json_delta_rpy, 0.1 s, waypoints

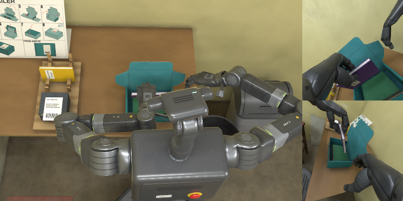R 408 -164 953, -9 18 -98, 57 82 10, 72, tips 15 3 125, 21 90 126, 4 90 126, -13 91 122, -27 91 109. L 393 44 990, 51 -2 -86, -85 10 -51, 8, tips 15 -34 124, 21 -56 126, 4 -57 125, -12 -55 121, -27 -54 109. Base. Camera -437 170 2420, 48 -8 -87, -7 -100 5

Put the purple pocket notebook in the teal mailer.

{"right": {"position": {"x": -0.2, "y": 0.5, "z": 0.0}, "thumb": {"thumb_x": 0.1, "thumb_y": 0.1, "thumb_z": 0.0}, "index": {"index_x": 0.0, "index_y": 0.2, "index_z": 0.0}, "middle": {"middle_x": 0.0, "middle_y": 0.2, "middle_z": 0.0}, "ring": {"ring_x": 0.1, "ring_y": -0.4, "ring_z": 0.0}, "little": {"little_x": -0.5, "little_y": 1.2, "little_z": -0.5}}, "left": {"position": {"x": 0.1, "y": -7.7, "z": -2.8}, "rotation": {"roll": 0.3, "pitch": -1.7, "yaw": -1.1}, "grip": 0.00, "thumb": {"thumb_x": -1.0, "thumb_y": -18.0, "thumb_z": -6.0}, "index": {"index_x": -0.9, "index_y": 13.0, "index_z": -5.2}, "middle": {"middle_x": 0.3, "middle_y": 2.8, "middle_z": -1.1}, "ring": {"ring_x": 0.6, "ring_y": 1.3, "ring_z": -0.2}, "little": {"little_x": -0.1, "little_y": 1.0, "little_z": -0.2}}, "base": {"forward": -0.2, "left": 0.1, "turn_left": 0.0}}
